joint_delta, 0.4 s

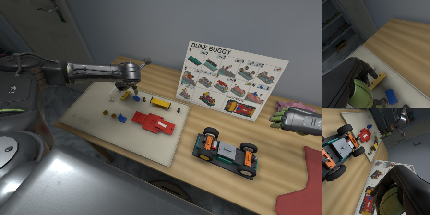R joints 40 68 -45 99 114 -55 -90, 475 -269 160, 43 17 -89, -7 99 16, 0, tips 21 44 80, 17 48 124, 6 43 75, -10 40 66, -22 39 60. L joints 73 58 -96 105 41 -87 131, 490 358 85, 15 -7 -99, -32 -95 2, 32, tips 15 -14 125, 15 -78 126, 6 -43 74, -10 -40 66, -21 -39 59. Torso joints 445. Base. Head 22 55. Camera 90 27 624, 53 22 -82, 38 -93 0

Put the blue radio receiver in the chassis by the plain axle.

R500500500500500500501500t500500500i500500500m500500500r500500500l500500500 L481484488506457519521496t500499500i500502500m500500501r500500500l500500500 B500500500
